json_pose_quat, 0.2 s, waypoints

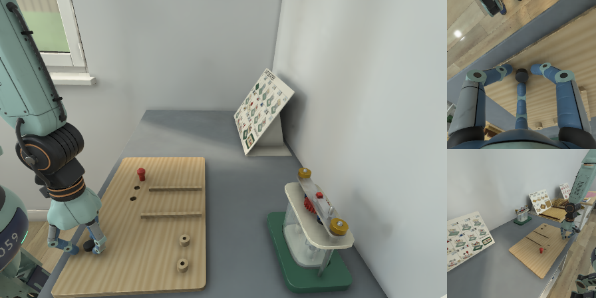R 291 -38 27, 1 0 -100, 88 47 1, 37, tips 0 -26 146, 23 13 146, -23 13 146. Base. Camera 547 -424 492, 9 86 -49, 100 -8 4
{"arm": {"position": [0.291, -0.038, 0.027], "rotation": [0.003, 0.513, 0.858, 0.002], "gripper": 0.037, "thumb": [0.000, -0.026, 0.146], "index": [0.023, 0.013, 0.146], "middle": [-0.023, 0.013, 0.146]}, "base": [0.000, 0.000, 0.000]}

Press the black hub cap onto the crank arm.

{"arm": {"rotation": [0.007, 0.513, 0.858, 0.000], "gripper": 0.013, "thumb": [0.000, -0.014, 0.146], "index": [0.013, 0.008, 0.146], "middle": [-0.013, 0.007, 0.146]}, "base": [0.001, 0.000, 0.000]}
